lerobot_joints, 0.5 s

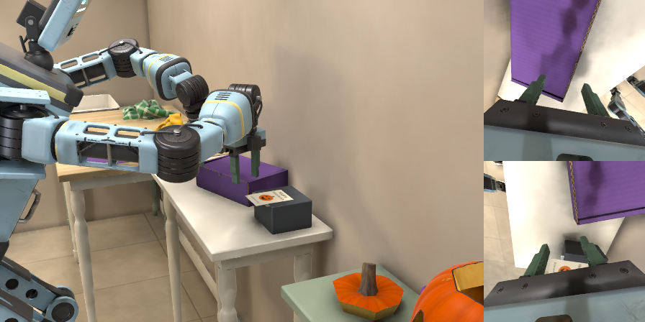R joints 111 32 -70 81 79 -102 -67, 601 -211 108, 1 0 -100, 93 38 1, 60. L joints 138 3 -110 80 95 -77 8, 570 -15 113, 24 10 -97, -89 -37 -26, 70. Torso joints 344. Base. Camera 88 -1473 584, 35 88 -30, 93 -38 -2
{"right_j1.pos": 111.2, "right_j2.pos": 32.2, "right_j3.pos": -69.8, "right_j4.pos": 80.5, "right_j5.pos": 78.8, "right_j6.pos": -102.5, "right_j7.pos": -66.6, "right_grip.pos": 55, "left_j1.pos": 138.0, "left_j2.pos": 2.8, "left_j3.pos": -109.7, "left_j4.pos": 79.7, "left_j5.pos": 94.7, "left_j6.pos": -76.6, "left_j7.pos": 7.7, "left_grip.pos": 64, "t1.pos": 344.4, "forward.pos": 0.0, "left.pos": 0.0, "turn_left.pos": 0.0}

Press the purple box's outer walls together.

{"right_j1.pos": 112.3, "right_j2.pos": 26.4, "right_j3.pos": -70.4, "right_j4.pos": 70.2, "right_j5.pos": 76.9, "right_j6.pos": -101.2, "right_j7.pos": -69.2, "right_grip.pos": 46, "left_j1.pos": 136.4, "left_j2.pos": 12.1, "left_j3.pos": -107.0, "left_j4.pos": 82.6, "left_j5.pos": 99.1, "left_j6.pos": -78.4, "left_j7.pos": -0.9, "left_grip.pos": 50, "t1.pos": 344.4, "forward.pos": 0.2, "left.pos": -0.1, "turn_left.pos": 0.0}
